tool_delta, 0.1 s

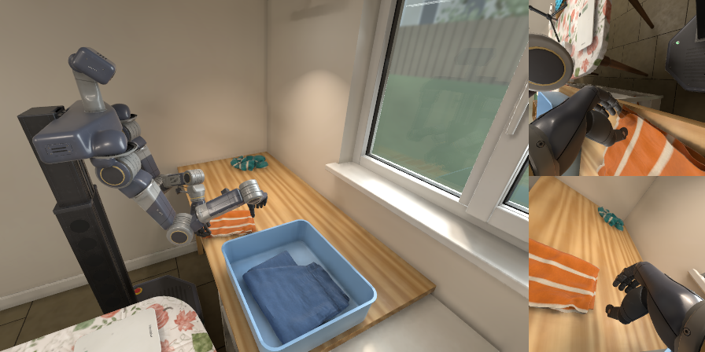R -45 620 869, 2 98 17, 12 -17 98, 38, tips 15 20 124, 21 73 126, 4 73 125, -12 74 122, -27 75 109. L -259 705 845, 39 91 15, 24 -26 94, 34, tips 15 -22 125, 21 -72 125, 4 -71 126, -13 -71 121, -27 -74 110. Base. Camera 1542, 0 46 89, 100 0 0

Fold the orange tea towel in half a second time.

R500500500500500500501t500500500i500501500m500500500r500500500l500500500 L498501495500502498499t500500500i500499500m500500500r500500500l500500500 B500500500
